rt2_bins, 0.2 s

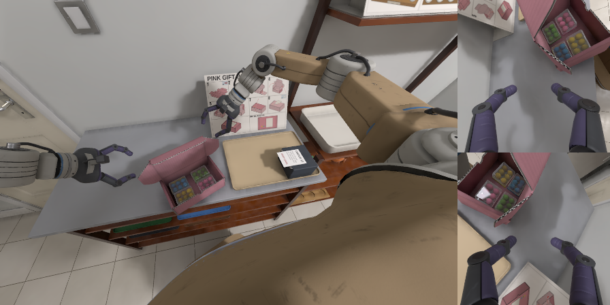R 513 -220 177, 20 60 -77, 81 35 48, 58, tips 0 -38 146, 0 37 147. L 495 92 177, 27 -57 -77, -84 25 -48, 59, tips 0 38 146, 0 -37 147. Base. Head -32 52. Camera 85 -40 600, 52 -32 -79, -52 -85 0

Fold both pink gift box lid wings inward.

0 114 110 118 129 106 120 136 128 128 128 128 128 128 113 146 119 127 106 137 135 128 128 128 128 128 128 128 128 128 128 128
